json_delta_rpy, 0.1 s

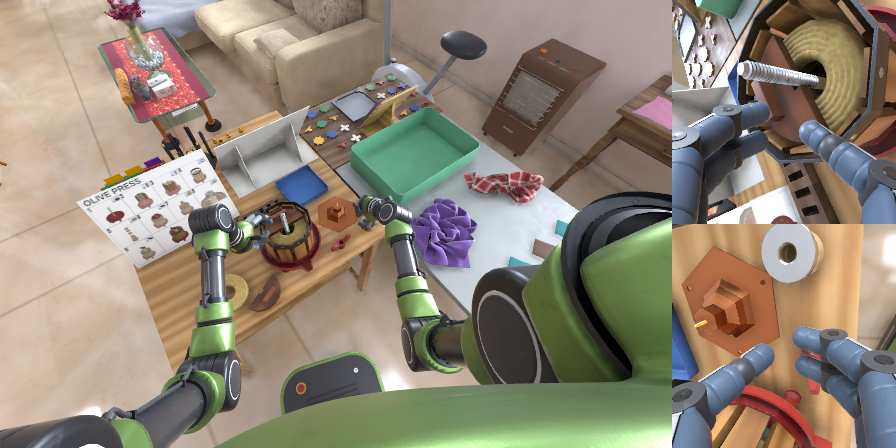R 590 -255 902, 29 9 -95, -90 -30 -31, 13, tips 0 -16 146, 12 14 147, -12 15 147. L 587 72 992, 53 -52 -67, -66 24 -71, 21, tips 0 20 145, 12 -19 147, -12 -18 146. Base. Camera 99 -19 1757, 49 -14 -86, -28 -96 0

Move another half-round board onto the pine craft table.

{"left": {"position": {"x": 11.1, "y": -3.6, "z": 0.3}, "rotation": {"roll": -0.2, "pitch": 5.2, "yaw": 4.7}}}
